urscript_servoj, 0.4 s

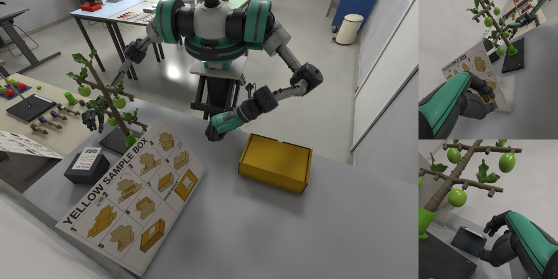R joints 5 57 -15 68 11 51 53, 536 -436 860, 76 45 -46, 46 12 88, 34, tips 15 22 124, 23 71 125, 6 71 125, -10 40 66, -21 39 59. L joints 47 50 -32 100 94 -67 -39, 524 158 966, 10 -23 -97, -38 89 -26, 5, tips 15 -37 125, 24 -57 125, 7 -56 125, -10 -40 66, -22 -39 60. Torso joints 252. Base. Camera 970 316 1497, -61 -25 -75, -32 95 -6
servoj([0.0860, 1.0030, -0.2539, 1.1882, 0.1950, 0.8860, 0.9273]) # right
rq_move(166) # right
set_thumb([0.015, 0.022, 0.124]) # right
set_index([0.023, 0.071, 0.125]) # right
set_middle([0.006, 0.071, 0.125]) # right
set_ring([-0.010, 0.040, 0.066]) # right
set_little([-0.021, 0.039, 0.059]) # right
servoj([0.8230, 0.8768, -0.5621, 1.7458, 1.6353, -1.1622, -0.6798]) # left
rq_move(242) # left
set_thumb([0.015, -0.037, 0.125]) # left
set_index([0.024, -0.057, 0.125]) # left
set_middle([0.007, -0.056, 0.125]) # left
set_ring([-0.010, -0.040, 0.066]) # left
set_little([-0.022, -0.039, 0.060]) # left
set_torso([0.252])
set_base([0.000, 0.000, 0.0000])

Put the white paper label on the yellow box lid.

servoj([0.2929, 0.9211, -0.3704, 1.1162, 0.1078, 0.8096, 0.9623]) # right
rq_move(165) # right
set_ring([-0.011, 0.041, 0.066]) # right
servoj([0.8213, 0.8777, -0.5610, 1.7480, 1.6361, -1.1608, -0.6797]) # left
set_thumb([0.015, -0.036, 0.125]) # left
set_middle([0.007, -0.057, 0.125]) # left
set_base([0.000, 0.000, 0.0004])
